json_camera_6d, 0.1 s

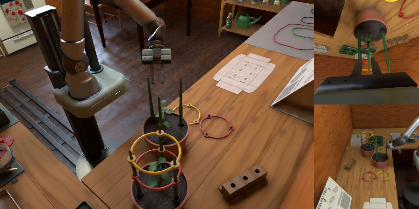R 2 -93 932, 3 99 -15, 100 -3 -1, 26. Base. Camera 815, -7 -75 -66
{"arm": {"position": [0.002, -0.093, 0.932], "rotation": [0.016, 0.151, 0.988, 0.999, -0.031, -0.011], "gripper": 0.026}, "base": [0.000, 0.000, 0.000]}

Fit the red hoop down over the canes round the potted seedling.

{"arm": {"position": [0.044, -0.078, 0.953], "rotation": [-0.089, 0.047, 0.995, 0.993, -0.069, 0.092], "gripper": 0.026}, "base": [0.000, 0.000, 0.000]}
